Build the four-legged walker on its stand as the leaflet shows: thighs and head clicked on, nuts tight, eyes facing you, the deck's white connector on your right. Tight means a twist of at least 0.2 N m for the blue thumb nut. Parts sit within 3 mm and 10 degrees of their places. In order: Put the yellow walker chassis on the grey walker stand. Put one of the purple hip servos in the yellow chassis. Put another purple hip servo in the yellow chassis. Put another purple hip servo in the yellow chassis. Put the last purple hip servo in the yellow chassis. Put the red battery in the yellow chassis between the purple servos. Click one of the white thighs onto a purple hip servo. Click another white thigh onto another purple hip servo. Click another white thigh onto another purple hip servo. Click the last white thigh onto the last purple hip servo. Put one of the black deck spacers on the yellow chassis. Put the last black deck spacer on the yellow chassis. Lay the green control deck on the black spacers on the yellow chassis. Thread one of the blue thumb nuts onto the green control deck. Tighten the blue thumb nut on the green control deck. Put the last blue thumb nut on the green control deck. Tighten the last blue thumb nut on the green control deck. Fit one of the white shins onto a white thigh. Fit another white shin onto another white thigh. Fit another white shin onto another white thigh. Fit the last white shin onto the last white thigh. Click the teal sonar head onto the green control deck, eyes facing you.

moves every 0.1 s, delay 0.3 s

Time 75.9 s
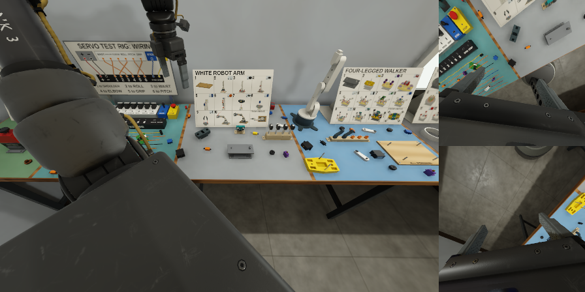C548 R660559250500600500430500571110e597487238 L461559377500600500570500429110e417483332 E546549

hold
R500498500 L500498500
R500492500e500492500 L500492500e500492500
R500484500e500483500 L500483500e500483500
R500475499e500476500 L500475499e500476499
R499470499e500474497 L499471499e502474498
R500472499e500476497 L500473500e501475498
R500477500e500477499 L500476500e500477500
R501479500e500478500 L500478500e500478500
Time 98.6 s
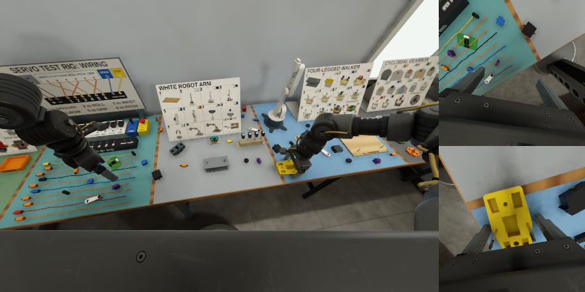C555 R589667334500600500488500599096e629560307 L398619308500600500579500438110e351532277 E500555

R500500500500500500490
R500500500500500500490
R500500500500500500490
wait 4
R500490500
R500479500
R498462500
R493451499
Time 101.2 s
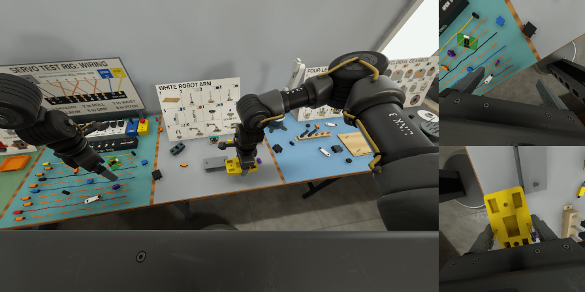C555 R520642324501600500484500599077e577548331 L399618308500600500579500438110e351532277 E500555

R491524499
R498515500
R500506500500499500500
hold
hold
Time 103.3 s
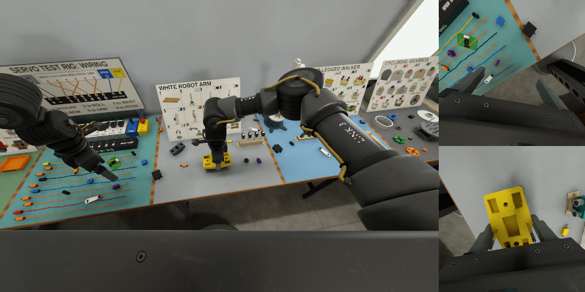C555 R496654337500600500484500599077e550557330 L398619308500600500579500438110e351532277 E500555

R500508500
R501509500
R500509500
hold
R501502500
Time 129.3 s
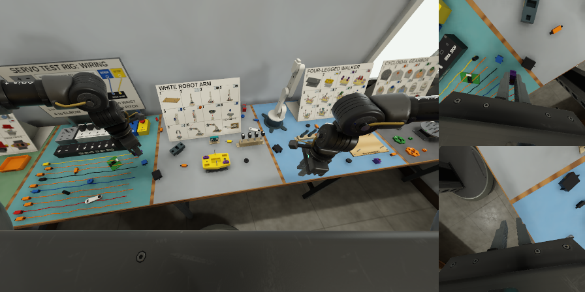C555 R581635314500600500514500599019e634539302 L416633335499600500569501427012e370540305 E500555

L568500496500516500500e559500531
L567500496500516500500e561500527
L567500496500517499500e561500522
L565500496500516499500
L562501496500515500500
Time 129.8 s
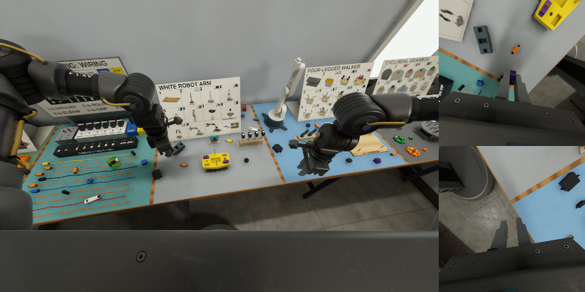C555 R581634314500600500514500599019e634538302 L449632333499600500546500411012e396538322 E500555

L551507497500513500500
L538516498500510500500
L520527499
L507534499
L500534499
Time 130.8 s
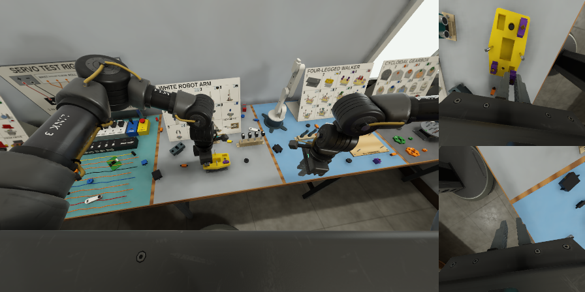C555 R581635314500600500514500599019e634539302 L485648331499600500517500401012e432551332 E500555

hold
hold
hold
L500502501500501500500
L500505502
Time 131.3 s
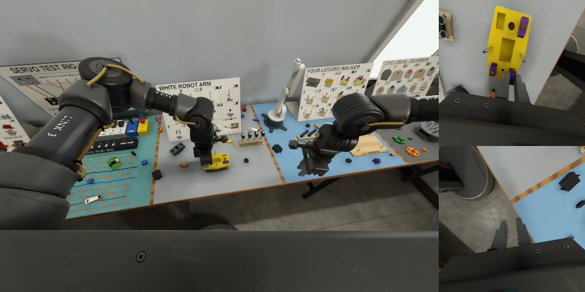C555 R581635314500600500515500599019e634539302 L485650331499600500517500401012e432552332 E500555

L499507501
L500508500
L500509500
L500510500
hold
hold
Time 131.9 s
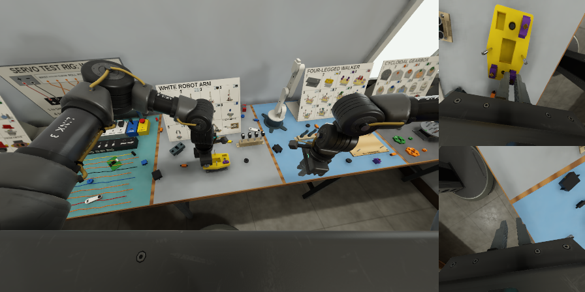C555 R581635314500600500515500599019e634539302 L485652331499600500516500401012e432554332 E500555

hold
L500501500500500500510
L500499500500500500508
L500493500
L499486500
L500477500
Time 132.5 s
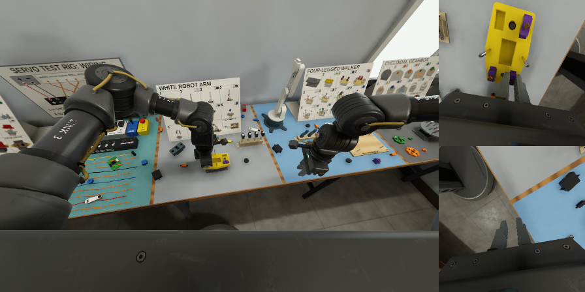C555 R581635314500600500515500599019e634539302 L485654332500600500516500401012e432555332 E500555

L500472499
L500474500
L500480500
L500489500
hold
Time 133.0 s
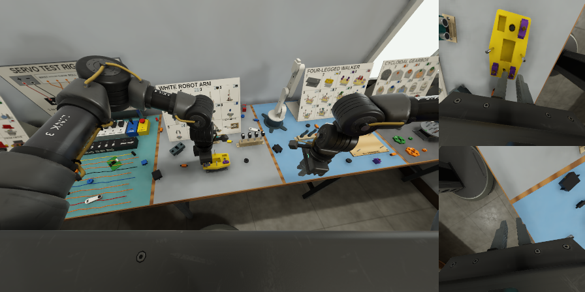C555 R581635314500600500515500599019e634539302 L485647332500600500516500401020e431550332 E500555

hold
hold
L500500500 B500500496
B500500484
B500500466
R502500499 L502500500e502497500 B500500450
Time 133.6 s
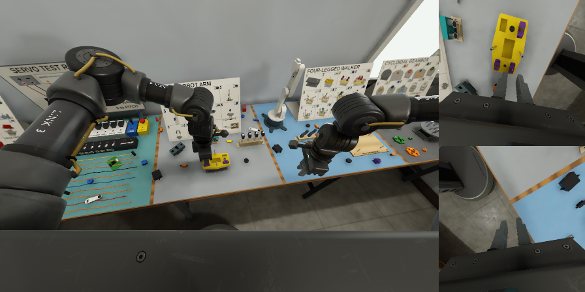C555 R581635314500600500515500599019e634539302 L485641332500600500516500401020e431546332 E500555

B500500438
B500500432
R501500499 L501499499 B500500432
B500500437
B500500448
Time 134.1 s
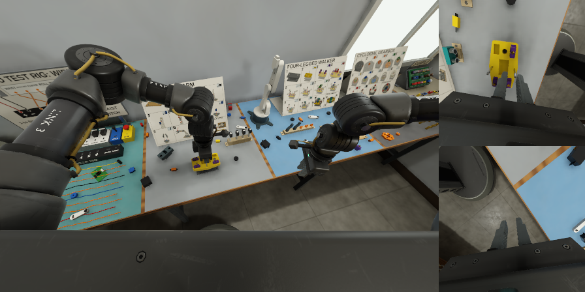C555 R581634314500600500515500599019e634539301 L485641332500600500516500401020e431545331 E500555

B500500463
L498501500 B500500481
R498499501 B505500501
R497499501 L497501500 B518500519
B534501535
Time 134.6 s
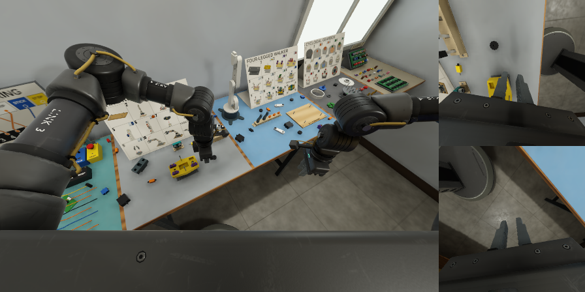C555 R581635314499600500515500599019e634539301 L485641332499600500516500401020e431545332 E500555

R498502506 L497502505 B547502549
R498503507 B555503558
B559503560
B556503557
B549502550
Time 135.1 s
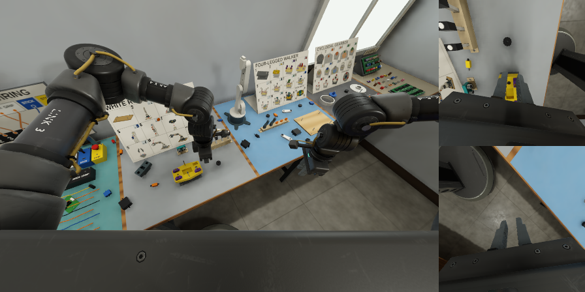C554 R581634315499600501514500599019e634539303 L485641332499600500516501401020e431545333 E500555

B537502538
L501499497 B521501521
R502499496
hold
L502497495
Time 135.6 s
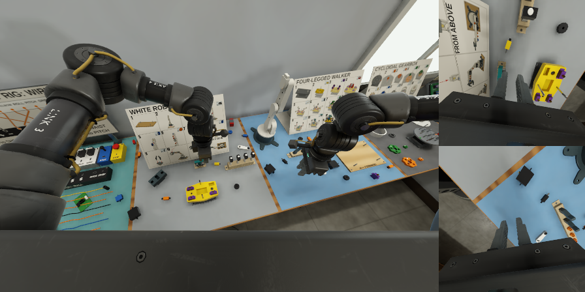C555 R581635314500600499514501599019e634539301 L485641331500600500516500401020e431545330 E500555

hold
hold
hold
hold
hold
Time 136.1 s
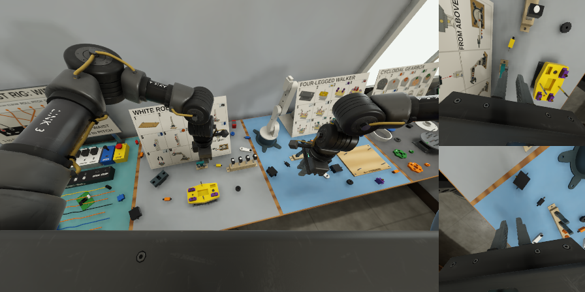C554 R581634315500600500515500599019e634539303 L485641332500600500516500401020e431545333 E500555

R509500499500503500503 L492498496500499500500
R520502500500506500500 L481498495500497500500
R536503501500510500500 L465497493500495500500
R548503501500513500500 L454495489500494500500
R559504500500517500500 L444493485500492500500
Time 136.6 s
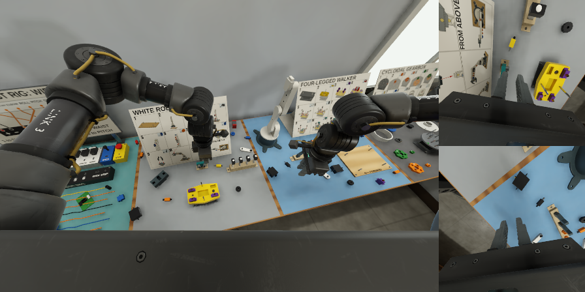C555 R582635314500600500515500599021e634539301 L484641331500600500516500401020e430545332 E500555

R564504500500518500500 L439493483500491500500e440492484
R565505500500519499500e525508451 L437494483500491500500e440490480
R565505501500519499500e519506457 L438494484500491500500e438493475
R566505501501519499500e514504463 L437493485500491500500e438495469
R567505501501519499500 L437494484499491500500e437496463
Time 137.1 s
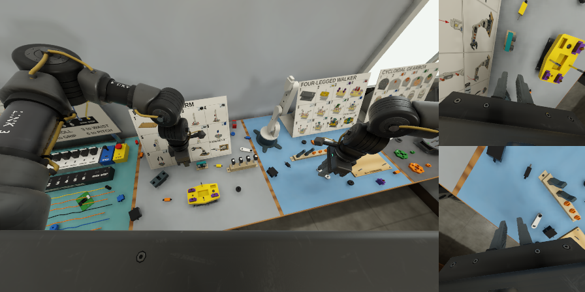C555 R606636315499600500538501592022e649543280 L461638326500600500527500404020e407543327 E500555

R566504500500519499500 L441493484499492500500
R566505501500519499500 L447494485500493501500
R567505502500519499500 L458495489500494501500
R567505502500519499500 L471497493
R567505502500519499500 L485499497500498500500
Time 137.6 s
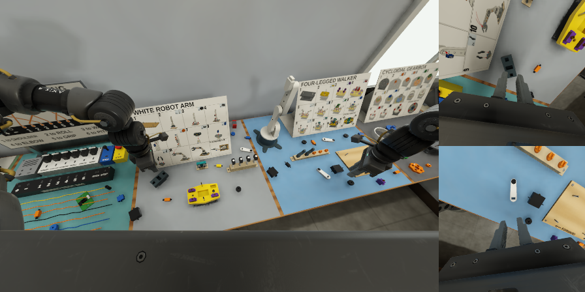C555 R638639315499600500566501575022e657546263 L431635318501600500541500409020e377540311 E500555

R566506502501518499500 L495500499
R564509502501518499500
R559513503500517499500
R546521503500513499500
R530528503500508499500
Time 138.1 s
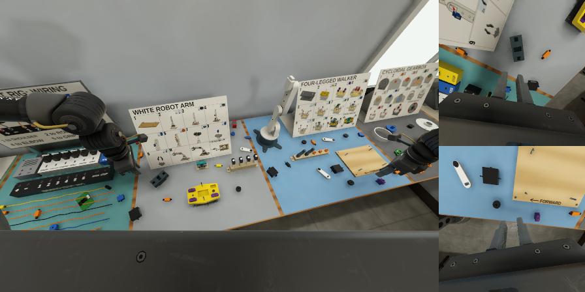C555 R674642315499600500588501548022e656549263 L418634314500600501547500412020e365540300 E500555

R515530502500504499500
R506525502
R501516501
hold
hold
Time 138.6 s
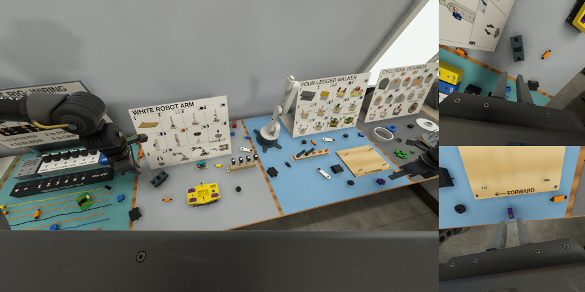C555 R691652316499600500594501533022e652555275 L418634314500600501547500412020e365540300 E500555

hold
hold
hold
hold
R497503499500499500500
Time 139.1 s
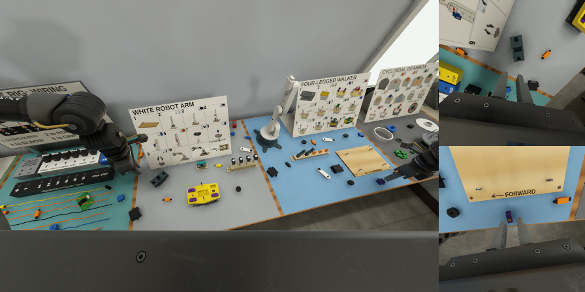C555 R691656316500600500595500533022e651558276 L418634314500600501547500412020e365540300 E500555

R495507498500498500500
R495512498
R498516499
R500517500
R500515500
R500509500
R500503500
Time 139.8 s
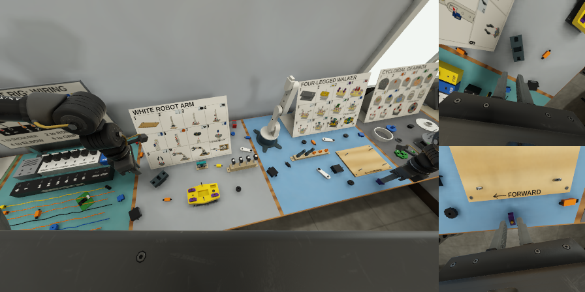C555 R690660315500600500594500534022e651559276 L418634314500600501547500412020e365540300 E500555

hold
R499499500500500500478
hold
R500500500
hold
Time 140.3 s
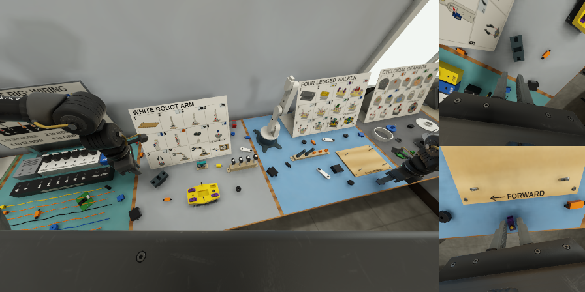C555 R690664316500600500594500534022e650562278 L418634314500600501547500412020e365540300 E500555

hold
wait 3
R500491500
R500479500
R499462500
R495450499500499500500
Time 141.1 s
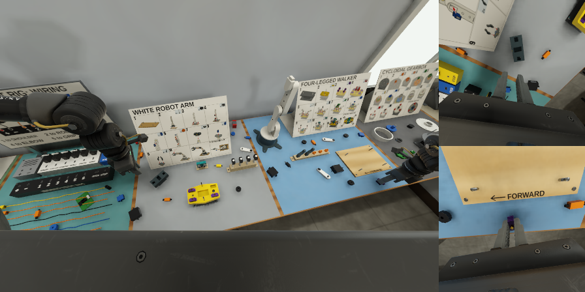C555 R690664316500600500594500534011e650562277 L418634314500600501547500412020e365540300 E500555

R485443499500497500500
R472444498500494500500
R456455498499491501500
R444469497499488501500
R436485497499486501500
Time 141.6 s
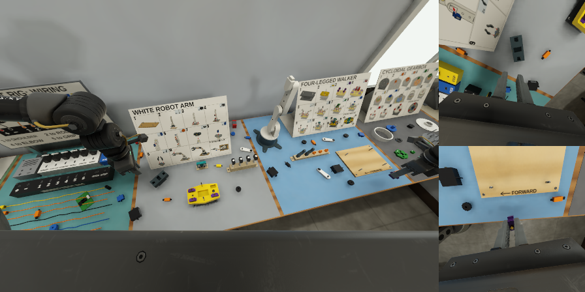C555 R686643315501600501593499537011e654551269 L418634314500600500547500412020e365540300 E500555

R433494497500486500500
R431499496500486501500
R431500496500486501500
R431500496499486501500
R431501497499486501500
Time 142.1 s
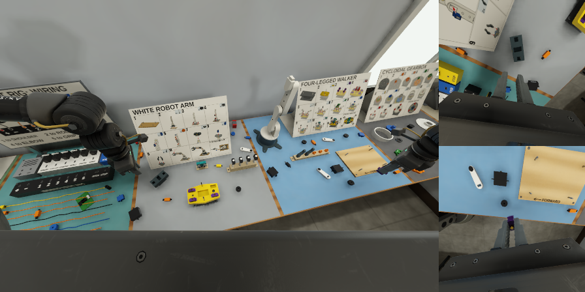C555 R658632314501600501584499555011e658547256 L418634314500600500547500412020e365540300 E500555

R430501497499485501500
R430501497499485501500e489492536
R431500497500485501500e486492541
R430500497500486501500e479490550
R430501496499486501500e474486556
